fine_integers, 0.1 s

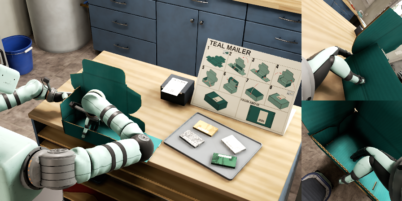R 452 -27 30, -44 17 -88, 90 15 -42, 66, tips 13 -3 105, 17 76 106, 4 74 104. L 549 86 70, -28 -96 -8, -90 23 38, 77, tips 13 3 104, 18 -85 106, 3 -88 105. Base. Camera -512 -867 1178, 68 39 -62, 48 -88 -2
45232,-2706,2963,-17826,-19936,2338,6582,1328,-328,10463,1708,7607,10602,380,7419,10427,54878,8558,7025,12612,-11378,6738,7688,1322,327,10399,1793,-8454,10576,280,-8787,10450,0,0,0

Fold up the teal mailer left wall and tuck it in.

45146,-2832,2313,-17850,-20032,2114,6961,1225,-314,10466,1721,7690,10588,297,8166,10512,55491,8618,7764,12937,-9540,5550,7404,1510,215,10399,1835,-8453,10575,380,-8487,10550,-2,3,2
